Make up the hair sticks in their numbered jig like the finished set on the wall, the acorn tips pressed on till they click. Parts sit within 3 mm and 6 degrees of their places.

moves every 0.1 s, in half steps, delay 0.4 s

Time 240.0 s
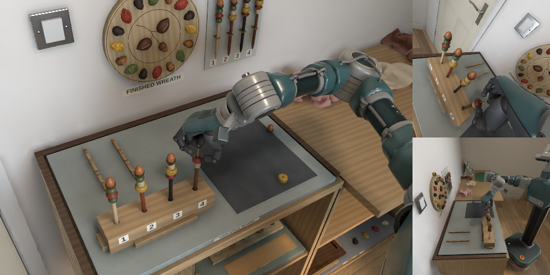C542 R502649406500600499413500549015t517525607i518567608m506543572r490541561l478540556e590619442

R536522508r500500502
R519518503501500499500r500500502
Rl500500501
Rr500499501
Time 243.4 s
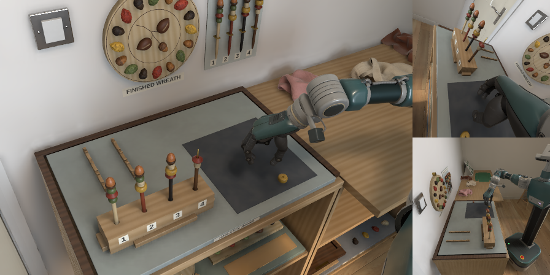C542 R544668420500600500401500514034t515523624i523571626m506571625r490540566l478539559e652624430

R534520510t500499500i500499500m500501500
R520512505
R507504501t500499501
hold
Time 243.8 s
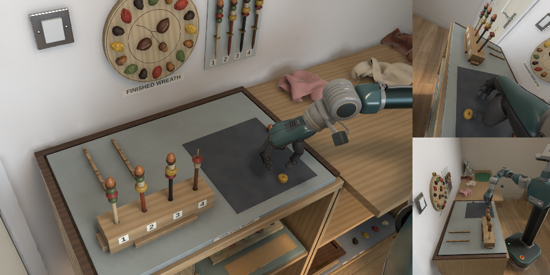C542 R555676424500600500400500501029t515525624i523570625m506568625r490540566l479539559e662622422

hold
R495516493
R491532489
R491538489
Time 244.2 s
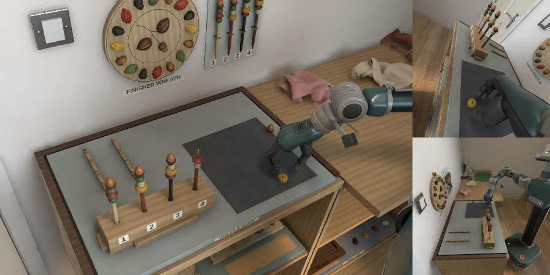C542 R559678425500600500400500499030t515524624i523569625m506569625r490541566l479539559e664622419

R495532493t500504499i500498500m500498500
R500524497t500506499i500496500m500496500
R500514497t500505500
Rt500503500i500496500m500496500
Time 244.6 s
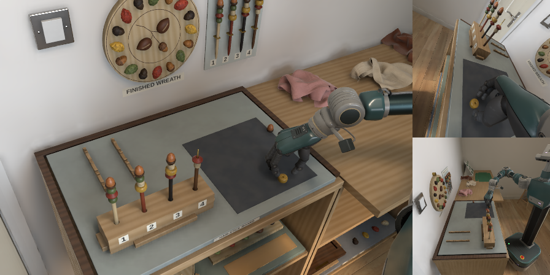C542 R558683424500600500400500499030t515524625i523569625m506569625r490541566l479539559e663622421

R500502497t500500501i500496500m500496500
Rt500498500i500501500m500496500
Rt500503499i500499500m500500499
Rt501508498i500498499m500499499r500500498l500500498
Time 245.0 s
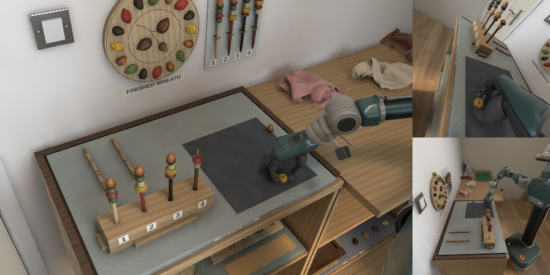C542 R558686424500600500400500499022t515529624i524566625m506565625r490541566l479539559e662622422

Rt501513497i499495499m500497499r500500497
Rt501511497m500496498l500500497
Ri499494498m500495498r500500497
Rm500494498r500500497l501501498
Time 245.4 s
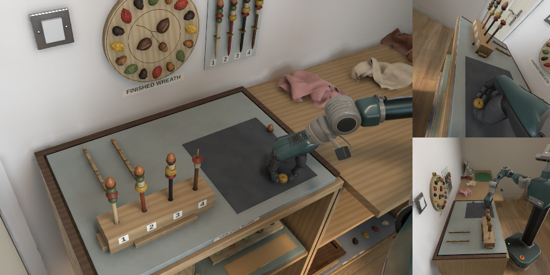C542 R558686424500600500400500499021t515529624i524565625m506565625r490541565l479539559e662622422

Rl501501498
Ri499494499r500500497l501501498
R500496497
R500488497r500501497l500500498
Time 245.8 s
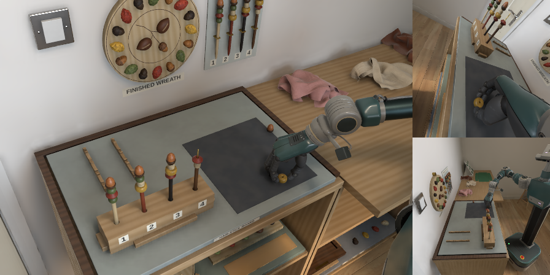C542 R558686424500600500400500499019t515531624i524565625m506564625r490541561l479540556e662622422

R496470496
R488450495r500501498l500500498
R470430489500502500500
R448418483500506500500
R432416476500510500500r499501499l500501499
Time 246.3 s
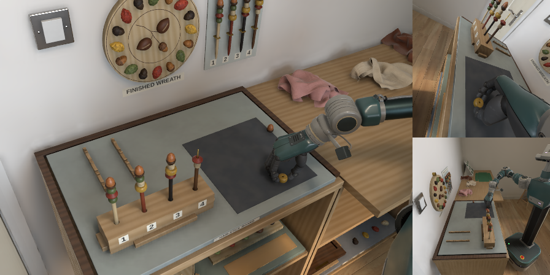C542 R558685424500600500400500499019t515531624i524564625m506564625r490541558l479541553e662622421

R424418474500512500500
R419420473500514500500
R417422473500516500500
R414428470500516500500e383490545
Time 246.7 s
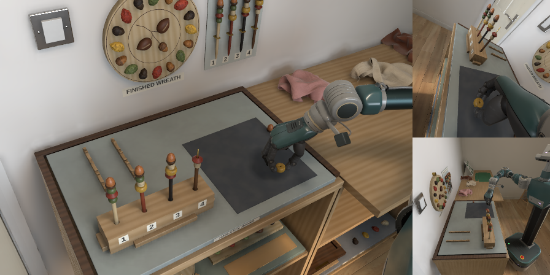C542 R551671422500600500400500502019t515530624i524564625m506564625r490542557l479541552e655623428

R411432470500514500500e382480538
R409436469501514501500
R409442469501512501500
R412450469500510500500
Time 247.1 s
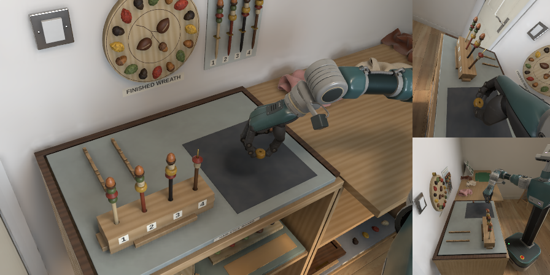C542 R534655417500600500401500512019t515530624i524564625m506564625r490542556l478542551e632624439

R419462470500508500500
R434476475500506500500
R450486481
R471494490
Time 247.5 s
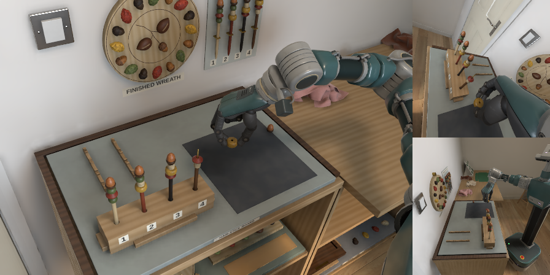C542 R516642411500600500402500521019t515531624i524564625m506564625r490542556l478542551e607619443

R490498493501500501500
hold
hold
R500508492
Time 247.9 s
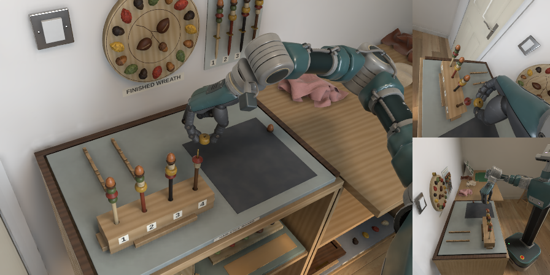C542 R503638407501600499403501525019t515531624i524564625m506564625r490542556l478542551e594616442

R499516486
R498518487
R498514493
R500516497
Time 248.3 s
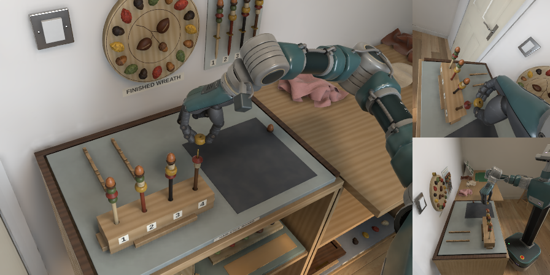C542 R502638407500600500403500525019t515531624i524564625m506564625r490542556l478542551e593616442

R503516497t500510498r500501499
R503512497
hold
R500500497
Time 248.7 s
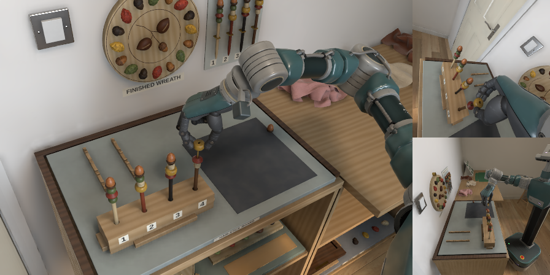C542 R502641405500600500403500525019t515531624i524564625m506564625r490542556l478542551e593618442

hold
R500500497
R498508496
R498516496
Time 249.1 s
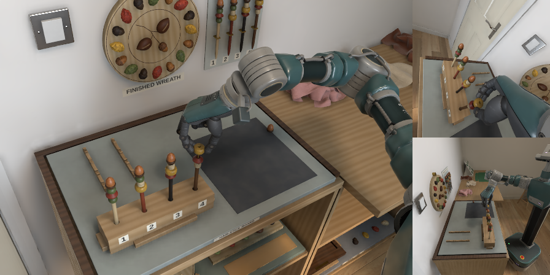C542 R502644405500600500403500525019t515530624i523564625m506564625r490543556l478542551e593618442

R497520494
R498516496t500508498i500496499m500497499
R498510496t500503500i500499500m500499500
R500504497t500499500i500501500m500501500
Rt500499500i500502500m500501500
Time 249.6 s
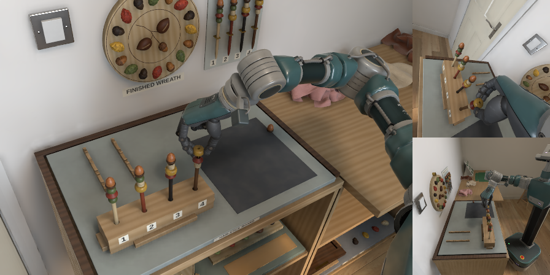C542 R502646405500600500403500525019t515530624i523564625m506564625r490543556l478542551e593620442

Rt500498500i500502500m500502500
Rt500498500i500503500m500502500
Rt500497500m500503500
Rr500499502l500499501
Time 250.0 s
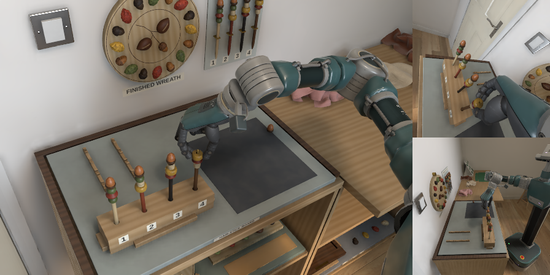C542 R501648405500600500403500525021t515529625i524565626m507565625r490543556l478542551e593620442

R501496499t501500500i500499500m500499500r500498506l500499503e506490500
R501474499m500499500r500499505l500499503e503486500
R504448501r500499503l501498506e501478499
R518432516r500498504l500499503
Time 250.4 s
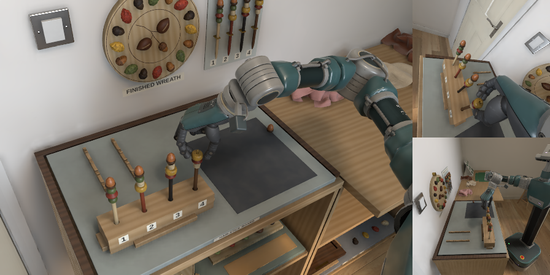C542 R501648405500600500403500525027t514526625i524568626m507568625r490543556l478542551e593620442

R534434537l500500503
R554466560l500500502
R563502573r500500502
R567532577
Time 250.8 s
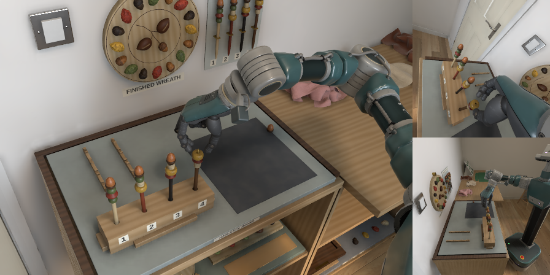C542 R502640406500600500403500525025t515527625i524567626m507567625r490541562l478539557e594616442

R565542575r500501501l501500501
R563550571r500501501l501500501
R561554569
R563556571
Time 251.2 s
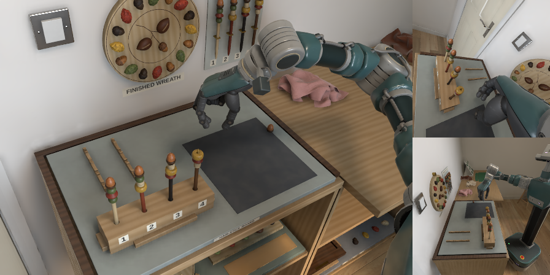C542 R514638421500600500403500525025t515527625i524567626m507567625r490539565l478539559e610619443

R563558571
R561558569
R560558568
R560558571
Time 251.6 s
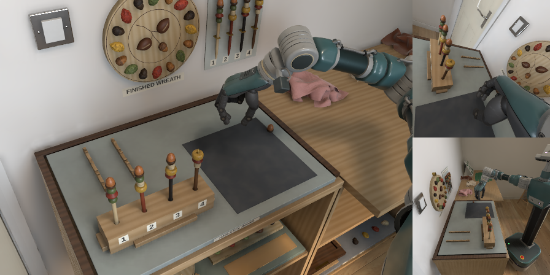C542 R527649436500600500403500525025t515527625i524567626m507567625r490540566l479539559e629624440

R561558569
R561556569
R560552568
R557546565
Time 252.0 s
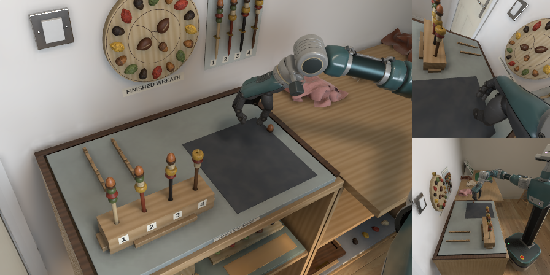C542 R539661450500600499403500525025t515527625i524567626m507567625r490540566l479539559e643625434

R551538560
R542528549
R533518535
R519510517
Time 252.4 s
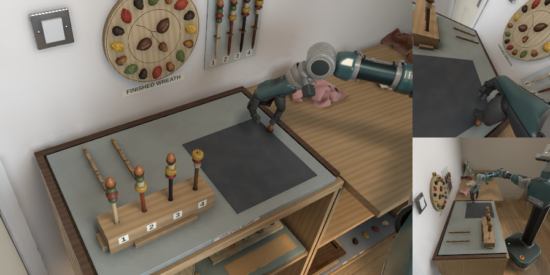C542 R551672465500600499403500525025t515527625i524567626m507567625r490540566l479539559e651624430

R507502504
hold
hold
hold
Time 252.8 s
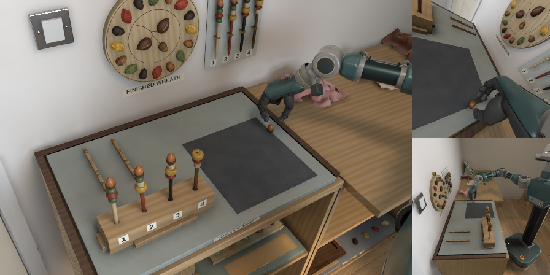C542 R558677473500600499403500525025t515527625i524567626m507567625r490540566l479539559e653623429

hold
R500496497
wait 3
R494516495
R490532491
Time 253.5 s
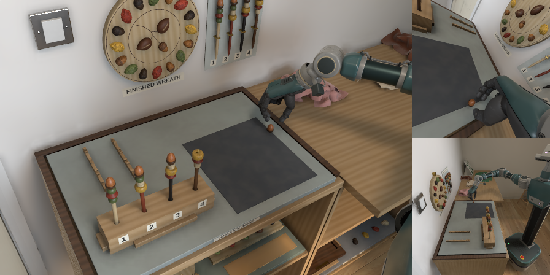C542 R558676473500600500403500525025t515527625i524567626m507567625r490540566l479539559e653623429

R490538491
R497532494t500503500i500497500m500497500
R500522497t500506500i500495500m500495500
R501512499i500494500m500495500
Rt500505500i500494500m500495500
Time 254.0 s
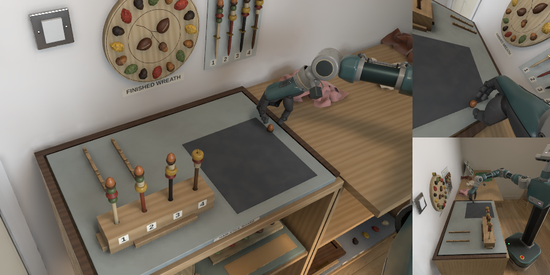C542 R556681472500600499403500525025t515527625i524567626m507567625r490540566l479539559e652624430

Rt500505500i500494500m500495500
Rt500500499i500499500m500495500
Rm500495500
Rt500506498i499496499m500499499
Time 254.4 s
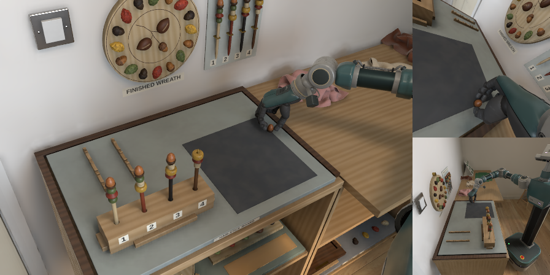C542 R556685472500600500403500525015t515532625i524562626m507562625r490540566l479539559e651624430

Rt501512497i499494498m500498498r500500498l500500498
Rr500500497
Rt501510498i499494498l501500497
Rm499497499r500500497
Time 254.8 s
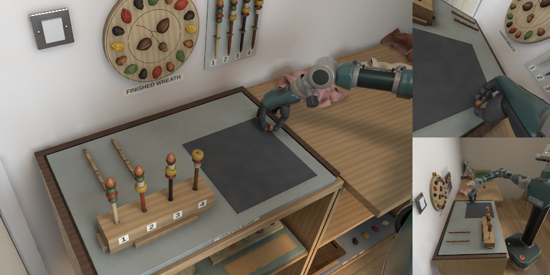C542 R556685472500600500403500525013t515531624i524560626m507558626r490540566l479539559e651624430

Rr500500497l501501498
Rm499496498l500500498
Rt501510497i499493498r500500497l500500498
Rl500500498
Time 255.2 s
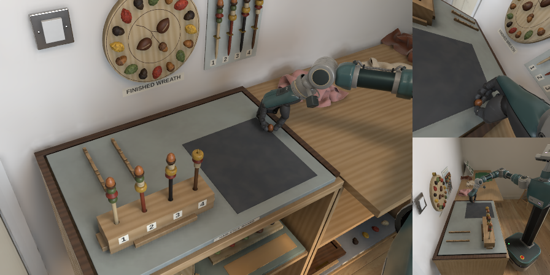C542 R556685473500600500403500525011t515534624i524560626m507559625r490540563l479539557e651624430

R500494497r500501497l500501498
R498488496i498493498l500501498
R497470492t502510497r500501498l500501498
R492452485t502511497i498492498r500501498
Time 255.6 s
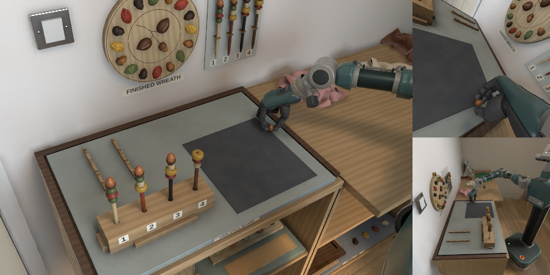C542 R556685473500600500403500525010t515534624i525560626m506558625r490540560l479540554e651624430

R476434467i498492497l500501499
R459428450
R447428436r499502499
R443430429
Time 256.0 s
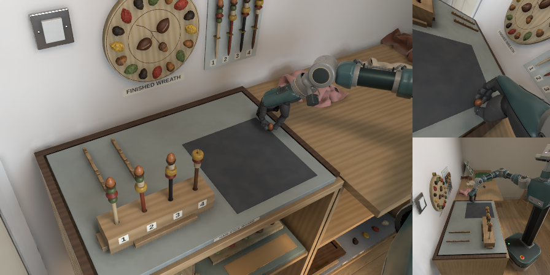C542 R556681472500600500403500525010t515534624i524560626m506558625r490541557l478541552e652623430

R441434425t502512496i498491497
R438436422
R437440421e447502525
R435442422
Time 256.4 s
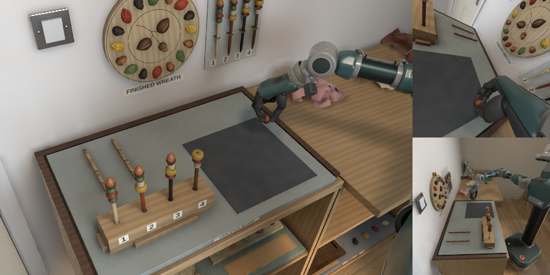C542 R547667462500600500403500525010t515534624i524560626m506558625r490542556l478542551e648624432

R435446420
R435448420
R435452417
R432454417
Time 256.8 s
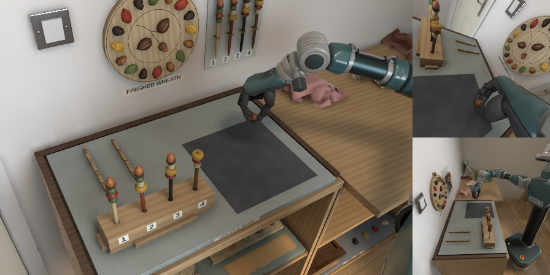C542 R535654447500600500403500525010t515534624i524560626m506558625r490543556l478542551e637625437

R432458414
R434462415
R437470421e425446499
R444476428
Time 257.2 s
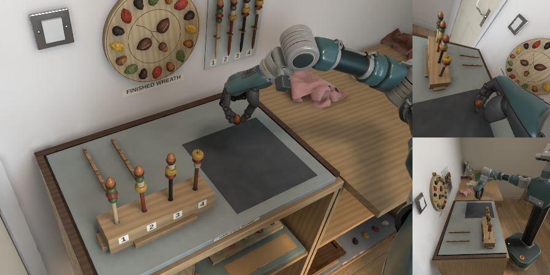C542 R522644430500600500403500525010t515534624i524560626m506558625r490543556l478542551e618625442

R456482441
R465494455
R479498476
hold
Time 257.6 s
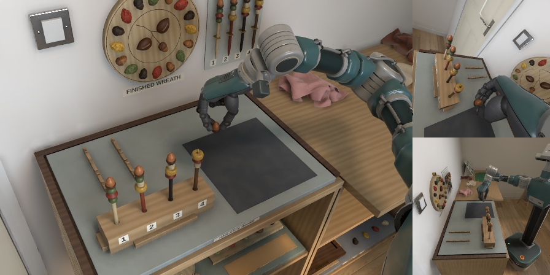C542 R508638414501600500403500525010t515534624i524560626m506558625r490543556l478542551e600617443

R501498496
hold
hold
hold
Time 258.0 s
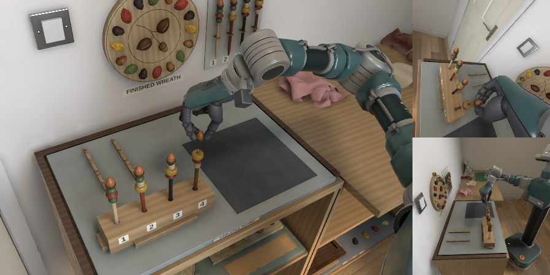C542 R502636407500600500403500525010t515534624i524560626m506558625r490543556l478542551e593615442

hold
R501502499
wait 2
R501498496
hold
